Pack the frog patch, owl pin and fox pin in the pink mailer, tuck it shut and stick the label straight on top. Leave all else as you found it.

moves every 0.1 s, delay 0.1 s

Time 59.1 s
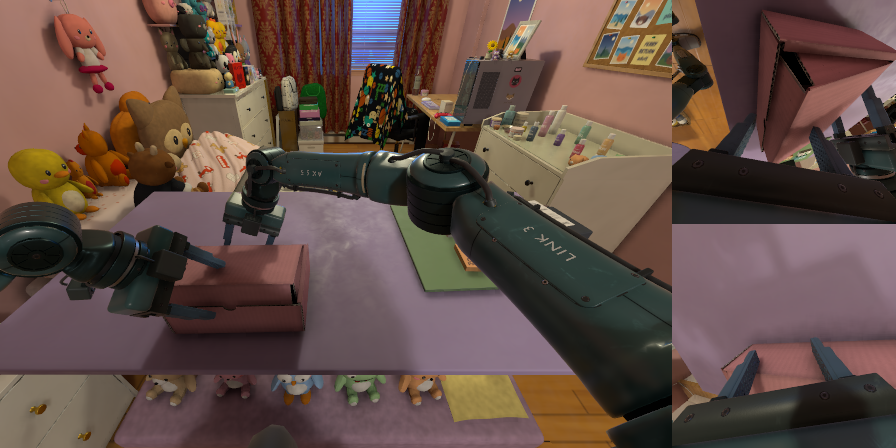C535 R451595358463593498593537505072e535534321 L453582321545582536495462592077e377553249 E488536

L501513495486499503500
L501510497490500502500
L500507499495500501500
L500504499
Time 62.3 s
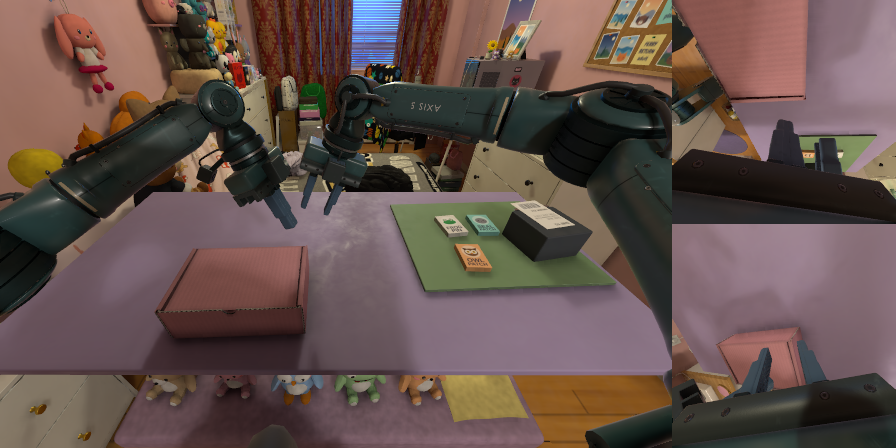C535 R493568362465594498594535504037e575518320 L481567347540591492526496596000e418541293 E488536

R562500494501505489500
R564500491500506488500e537489480 L499500500
R564500490500506488496e534492480 Le498497499
R564499490500506488500e533496479
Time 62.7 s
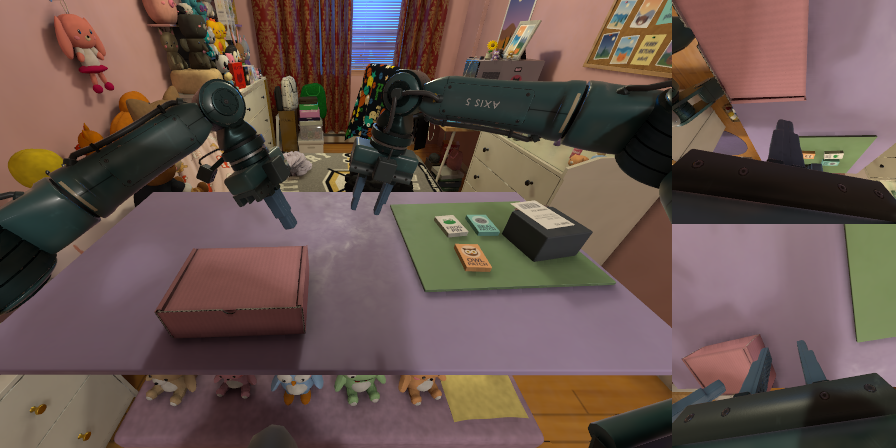C535 R519568361480598501598520498037e591515314 L481567347540592492526497596000e418541293 E488536

R564500491500505488497e531499479
R564500491500505488500
R564500490500505488500
R561499491499505488500
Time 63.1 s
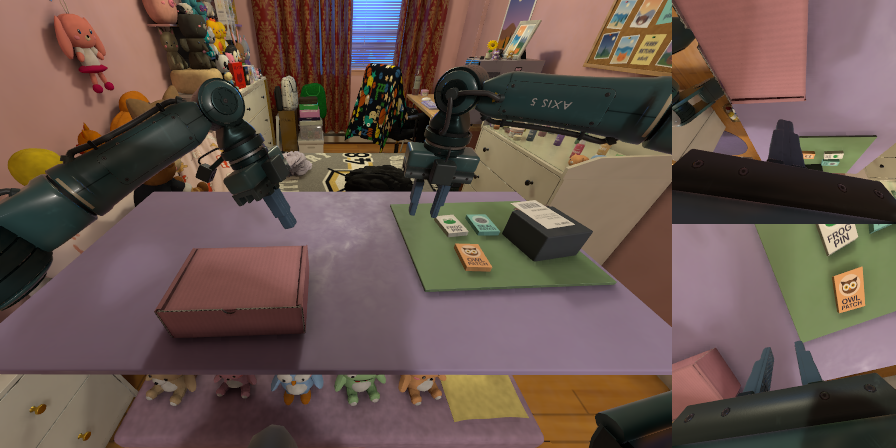C535 R547568357497600503599503490031e605514305 L481566347540591492526497596000e418540293 E488536

R557499492499505489500
R543500494500504491500
R528500496500503494500
R513499498 L500500500
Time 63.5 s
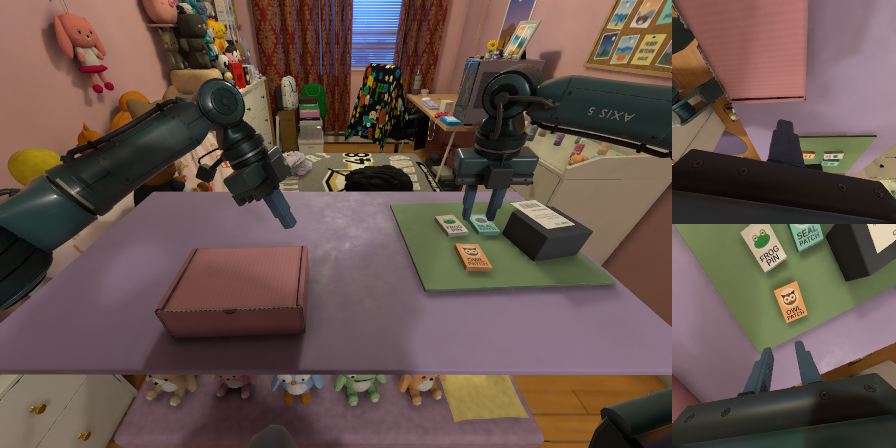C535 R571567354512599503598488483031e615517297 L481566347540591492526497596000e418540293 E488536

hold
R501500500
hold
B500500501
B500500509
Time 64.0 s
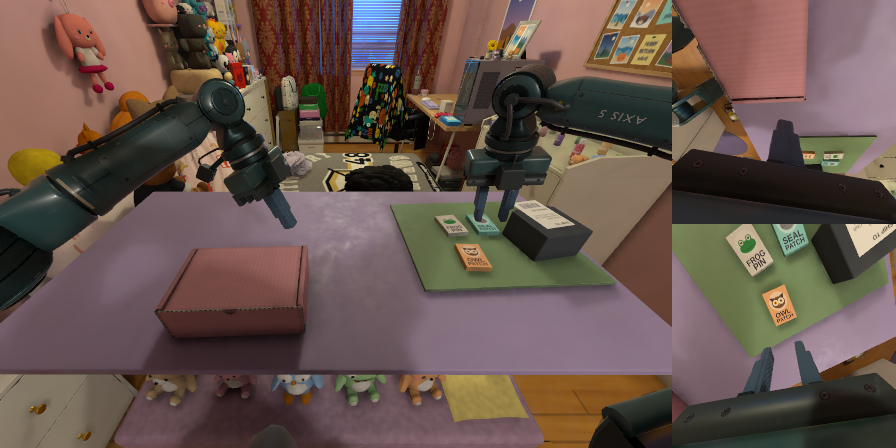C535 R575567354515599502597486482031e616518296 L481566347540592492526497596000e418540293 E488536

B499500524
B498501540
B498502553
B498502563
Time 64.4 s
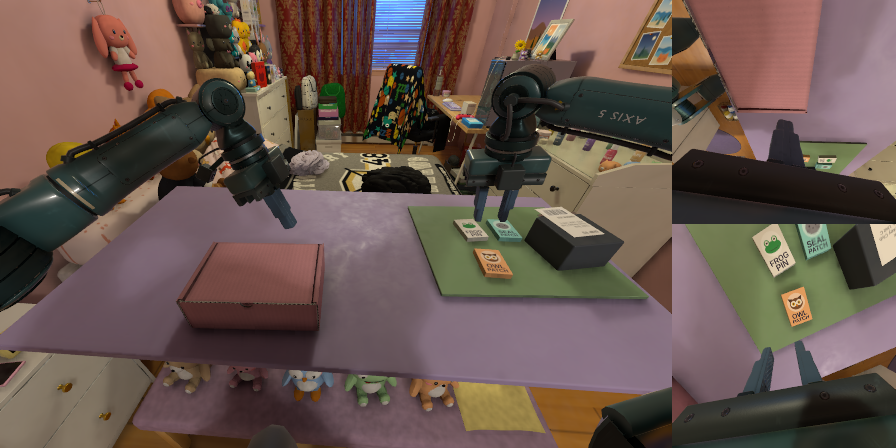C535 R574567354515599502597486482031e618518293 L481566347539592492526497596000e419539295 E488536

B498502568
B498502567
B498502562
R500500500 B498502553
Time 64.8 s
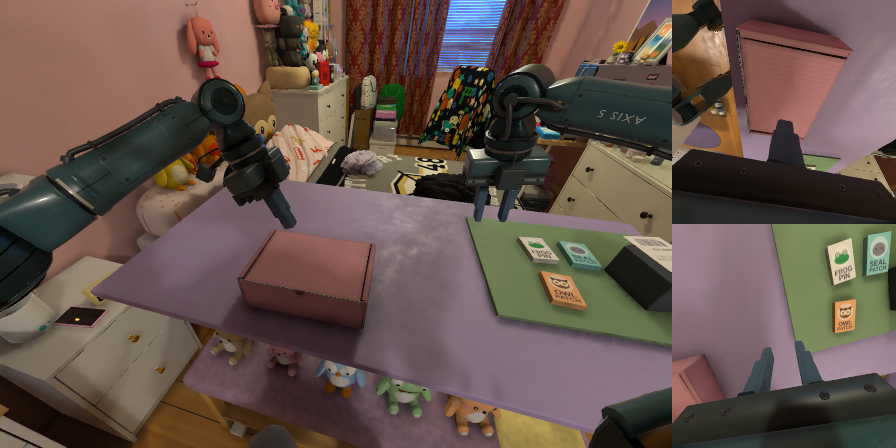C535 R574567354515599502597486482031e618518293 L481566347540591492526497596000e420540295 E488536

B499502542
B499501525
hold
hold
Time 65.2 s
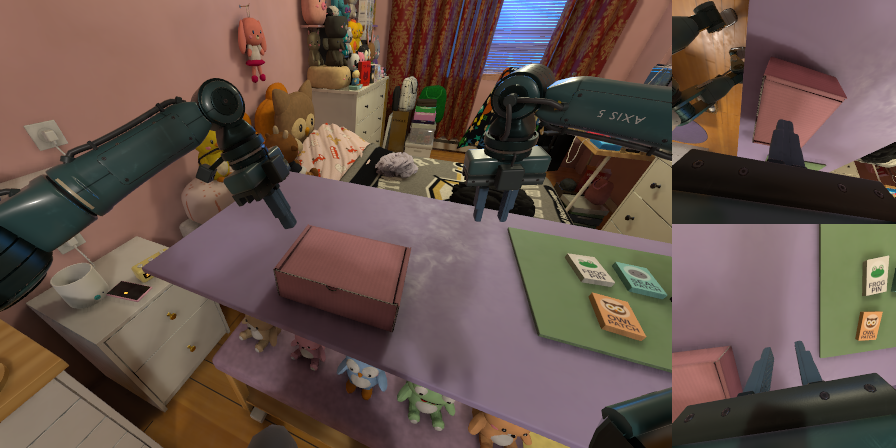C535 R574567354515599502597486482031e617518295 L481566347540591492526497596000e418540293 E488536

hold
hold
hold
hold
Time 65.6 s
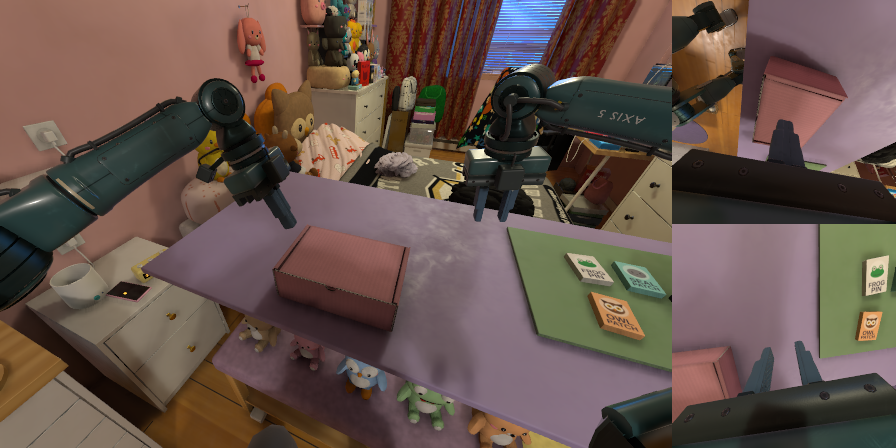C535 R574567354515599502597486482031e616518296 L481566347540591492526497596000e418540293 E488536

hold
E488501
E462505
E433508
E415511
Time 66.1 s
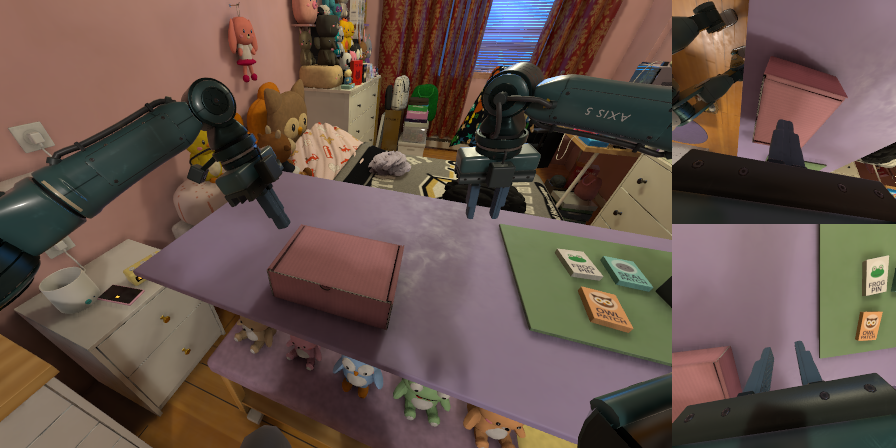C536 R568567357515599503598486486031e613517301 L475566345540592494521497598000e415539289 E485536

E420510
E445507
hold
hold
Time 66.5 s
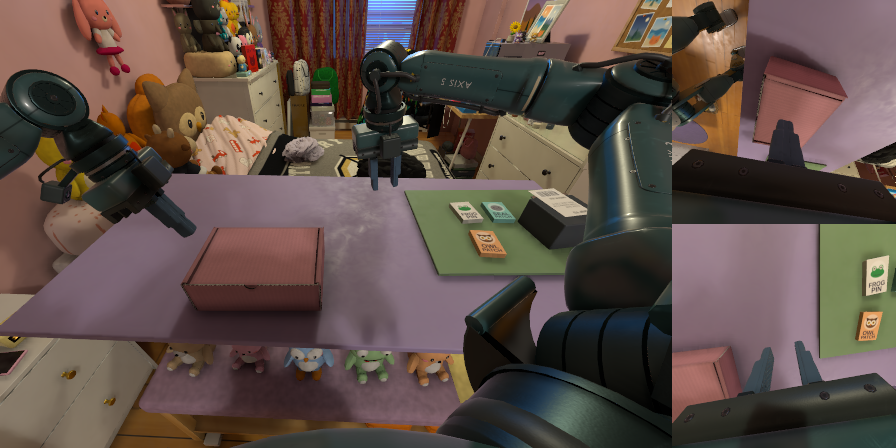C538 R523566372513599508597486519031e584517333 L439565330540592508489497599000e400539257 E466539

hold
hold
hold
hold
R509500503500499497500 L502499504500501500500
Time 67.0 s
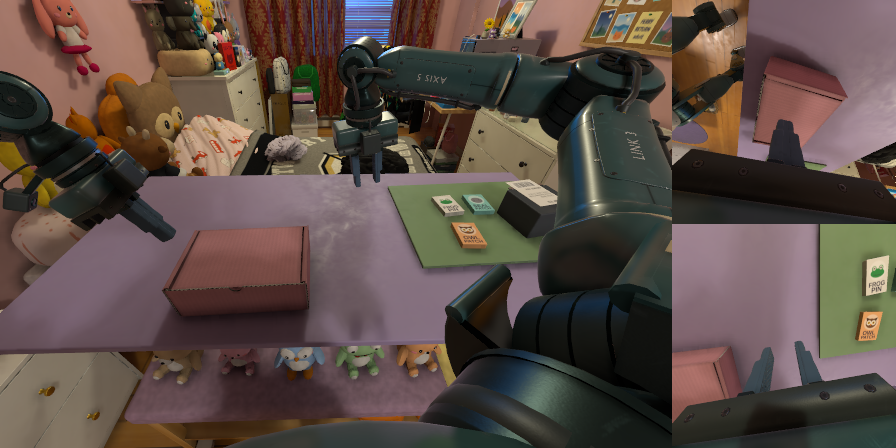C538 R518566372513599508596486523031e580517336 L436565328539592509485497599000e399538253 E464539

R521501507501499493500 L504497509499502500500
R538502514502498487500 L506494516498503500500
R551502519503496482500 L507492521498504500500
R559502521504496480500 L507494518498504500500
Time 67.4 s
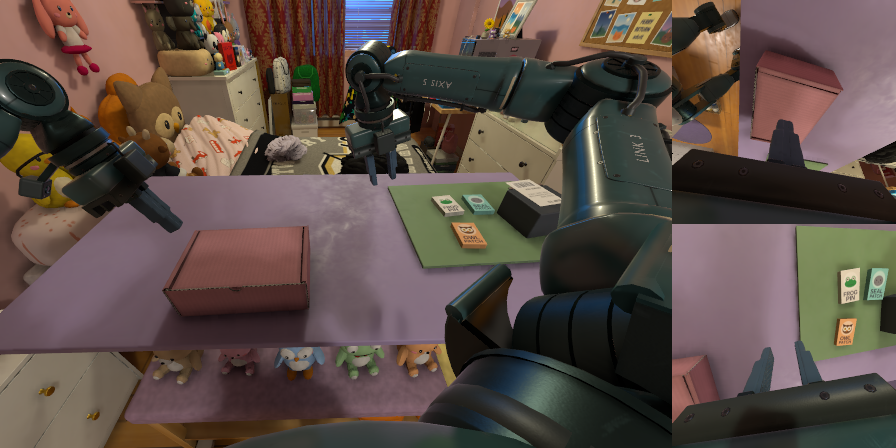C538 R530566377526596511593472525031e582517335 L437563333540591506488499599000e404536257 E464539

R563502522504496479500e514505493 L505496512499503500500
R563503521503499479500 L502498505
R563503521503502480500
R562505520503506482500
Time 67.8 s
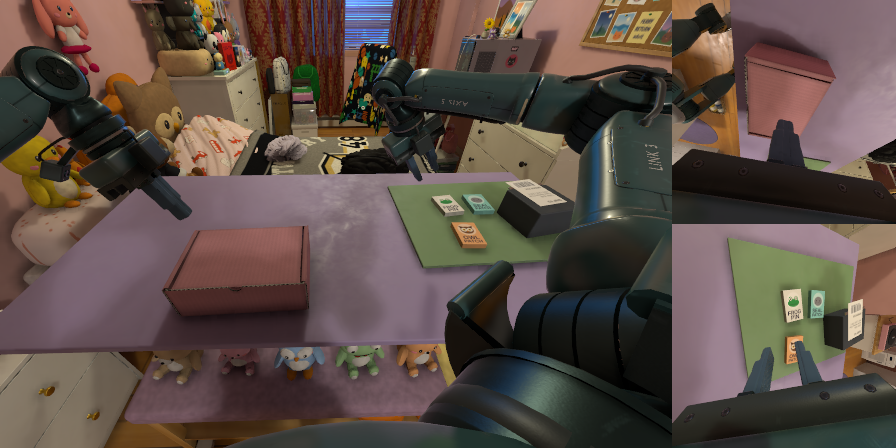C538 R556567387553583517579444525031e588520333 L439562337540591503492500600000e412533264 E464539

R562507520502509483500 L500500501
R562508520502511484500
R562508519503511484500 L500500500
R559507518503511485500
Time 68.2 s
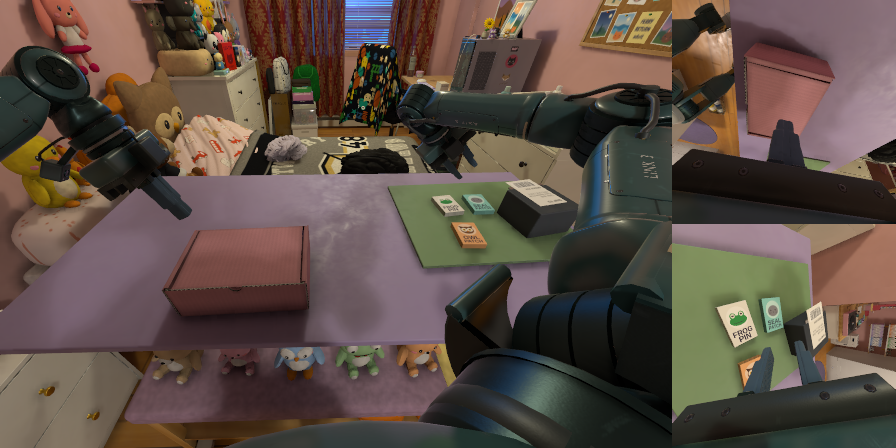C538 R583570396573567511566426513031e590524332 L439562337540591503492500600000e412533264 E464539

R554506517503510486500e494510506
R541505513502508489500e493510506
R527504509502505493500
R512501505
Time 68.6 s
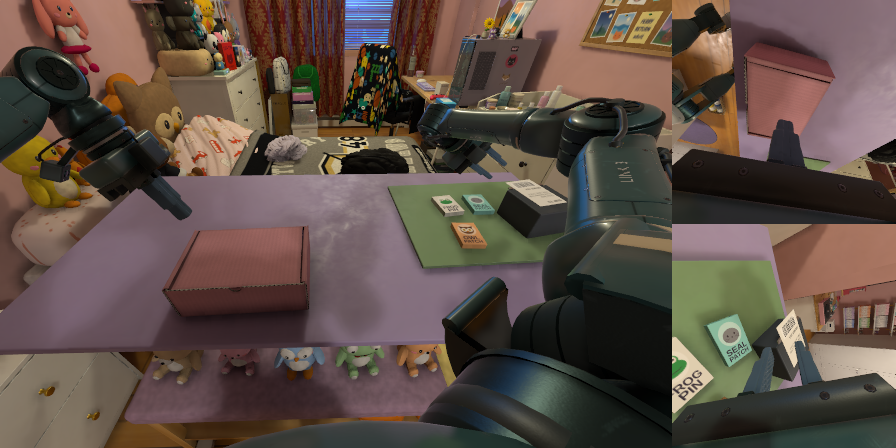C538 R603573402585553502553415502031e588528334 L439562337540591503492500600000e412533263 E464539

hold
R500500500
hold
R501501500500500499497
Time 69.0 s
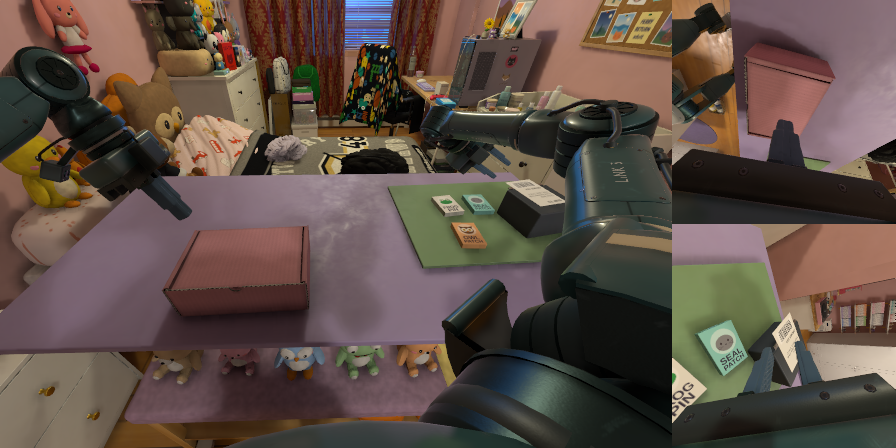C538 R605573403586552502552414501031e588529334 L439562337540591503492500600000e412533264 E464539

R503503501500499496500
R506507502500498491500e497507503
R510514504500497484500e493512505
R513518505501497479500
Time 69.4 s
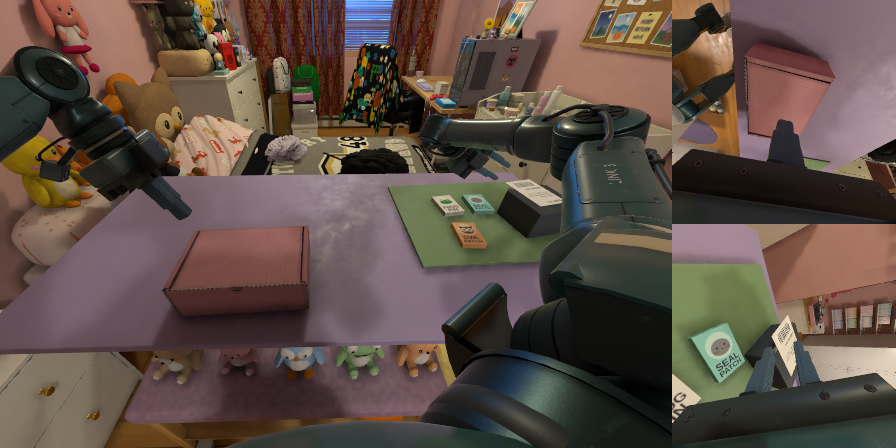C538 R607575404590543504543410502028e587530335 L439562337540591503492500600000e412533264 E464539

R515517505501496480500
R516514504501497483500
R518509502501498490500e498513501 Le500500500
R518505502500499496500
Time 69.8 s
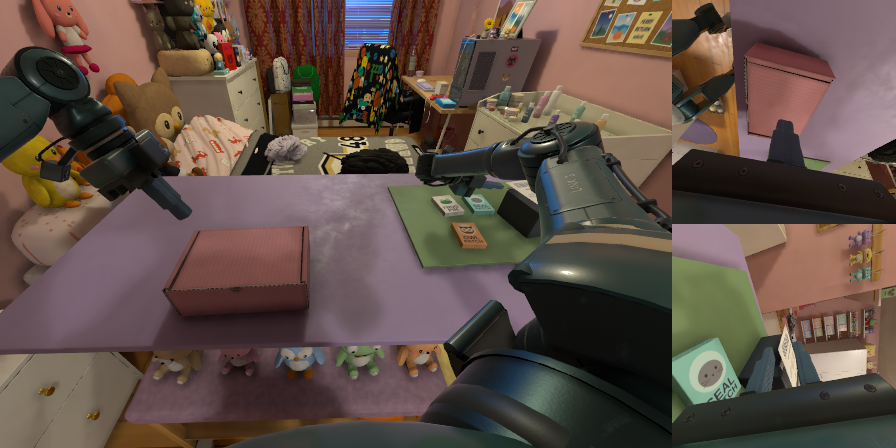C538 R613582406598517509517401501028e582536338 L439562337540591503492500600000e412533264 E464539

R515503501
R509502501500500500490
R505500500
R501499500500500501486
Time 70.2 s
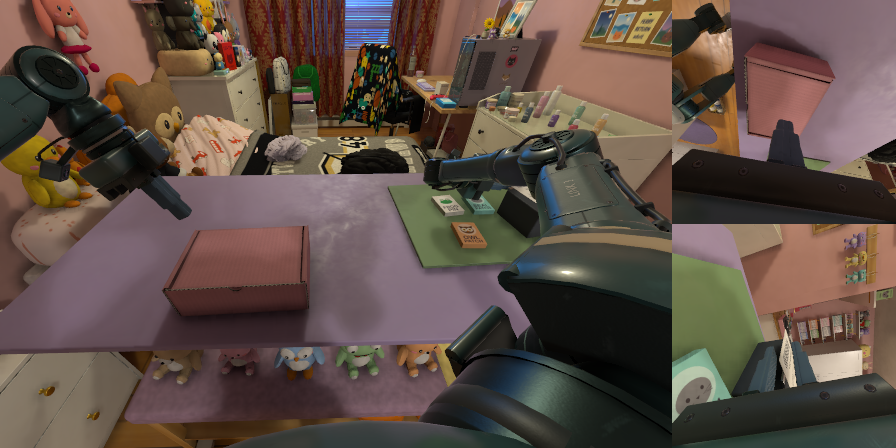C538 R619583406598515509515401501019e583539338 L439562337540591503492500600000e412532264 E464539

R500498500
R500497500500500500491
R500497500
R500497500
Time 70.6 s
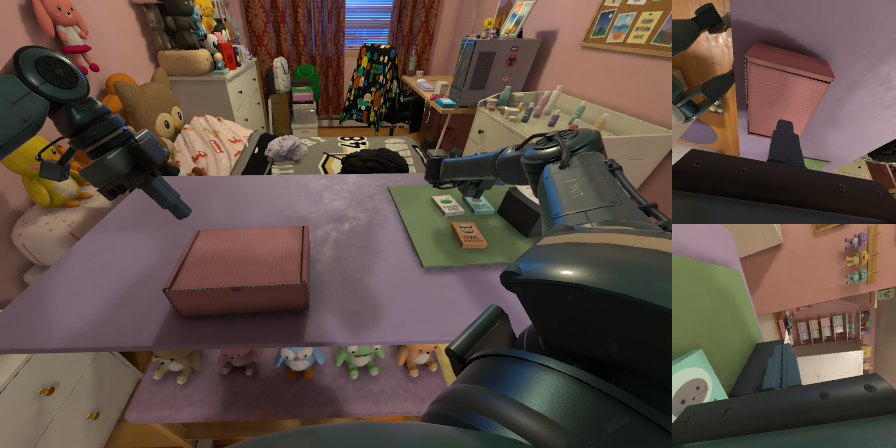C538 R619582406598516509516401501000e583538337 L439562337540591503492500600000e412532264 E464539

R500497500
hold
hold
hold
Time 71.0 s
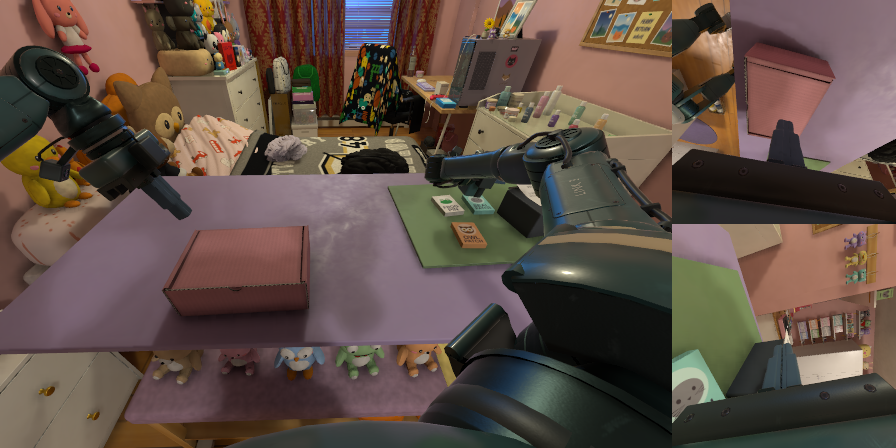C538 R619581406598516509516401501000e584538337 L439562337540591503492500600000e412532264 E464539

R499498504
R498494508
R496487514500499504500
R494479519499499508500
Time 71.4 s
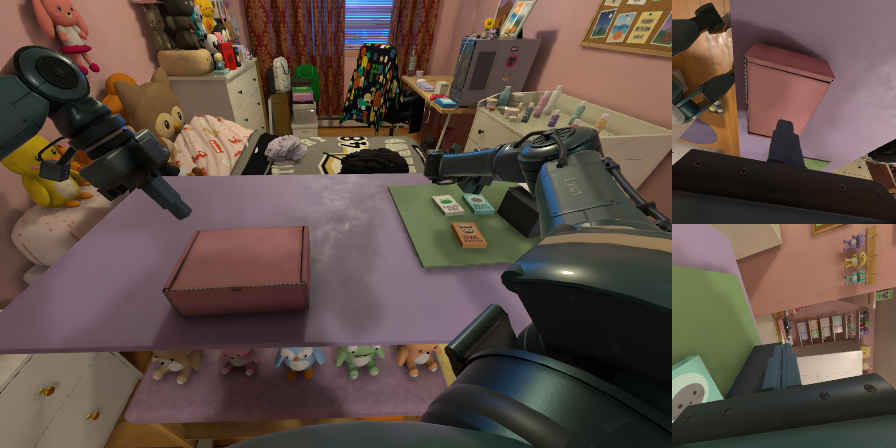C538 R619580409598516509516401502000e582538338 L439562337540591503492500600000e412532264 E464539

R488470520498499513500
R480467518498497516500
R466471510498494517500
R453479502497491516500
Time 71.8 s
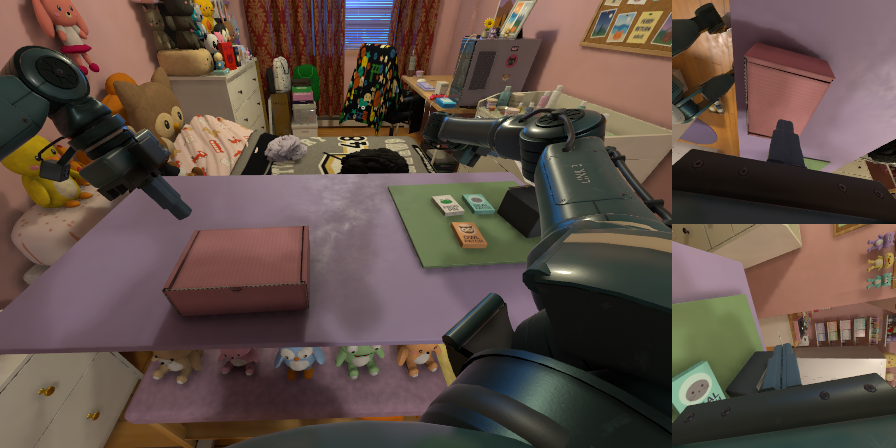C538 R611567416593536511536407505000e580532339 L439562337540591503492500600000e412532264 E464539

R444484496497490515500
R440486493496489514500
R439488491496488514500
R438488490497489513500
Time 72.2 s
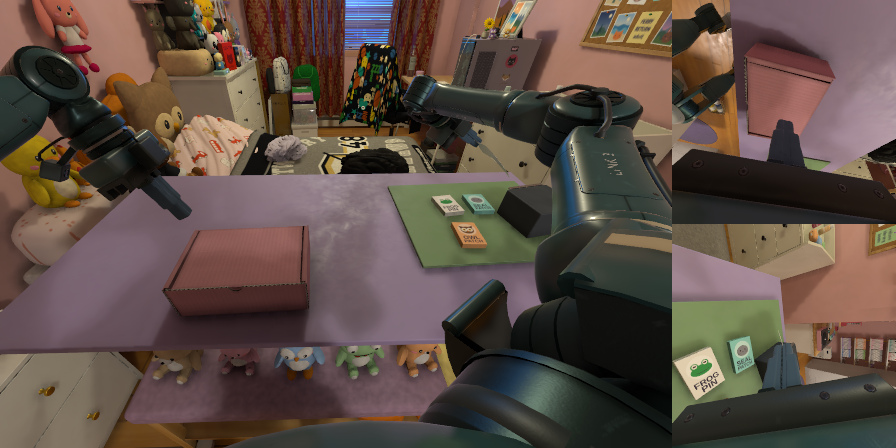C538 R587560414579557523554418518000e582526337 L439562337540591503492500600000e412532264 E464539

R438489488497488512500
R439492486497487510500e493490502
R440496481498486506500e493491502
R442499476499485503500e493493502
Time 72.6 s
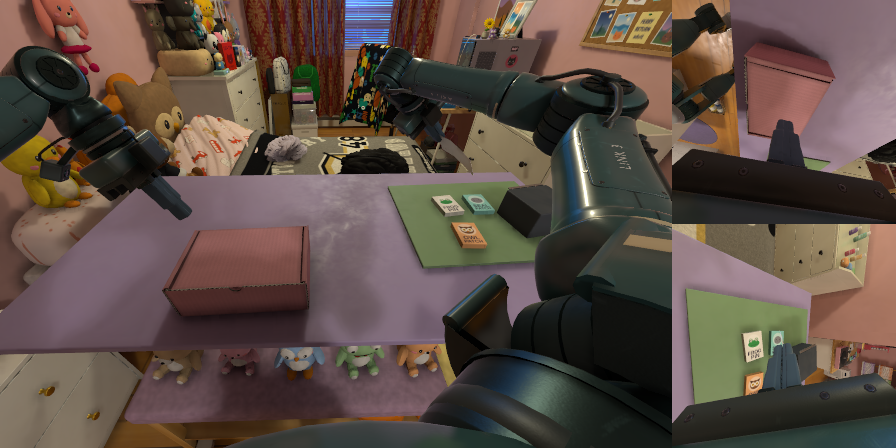C538 R560555408564569534561428532000e581522337 L439562337540591503492500600000e412533264 E464539

R443500474499485501500
R443501473499484500500
R442502472499483500500
R443502472500484500500e479487505
